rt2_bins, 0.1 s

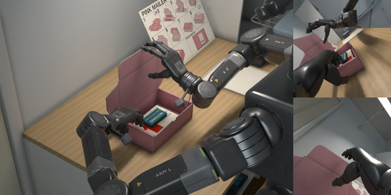R 546 -19 252, 97 7 -25, 25 2 97, 91, tips 15 -6 124, 21 100 126, 4 100 125, -13 100 122, -28 99 105. L 467 142 89, 5 -42 -91, -11 90 -42, 51, tips 15 -14 125, 21 -80 125, 4 -80 125, -12 -81 122, -27 -83 109. Base. Camera -302 944 1044, 54 -60 -59, -75 -67 0

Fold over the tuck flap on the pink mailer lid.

0 128 128 128 128 128 128 14 128 128 128 128 128 128 128 128 128 128 128 128 128 128 128 129 127 123 128 128 127 118 128 128 128 128 128 128 128 128 128 128 128 128 128 128 128 128 128 128
